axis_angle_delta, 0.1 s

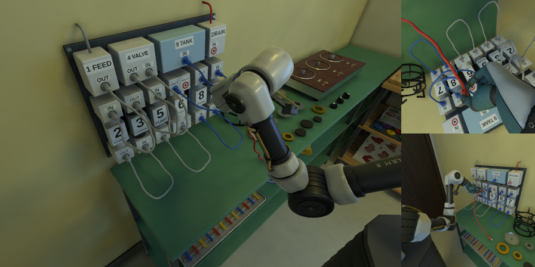R 484 -383 1149, 15 -94 -29, 60 32 -73, 2, tips 15 35 125, 16 60 126, 6 45 62, -10 42 56, -22 42 51. Base. Camera 436 169 1481, 17 -72 -67, -97 -24 1

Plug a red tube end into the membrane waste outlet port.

position: 5.4 0.7 -1.1; rotation: 0.34 0.31 0.89 9.6; gripper: 0.0; thumb: 0.2 1.5 -0.5; index: 0.2 -1.5 -0.5; middle: 0.0 0.0 0.0; ring: 0.0 0.0 0.1; little: 0.1 -0.1 0.1
base: 0.0 0.0 0.0
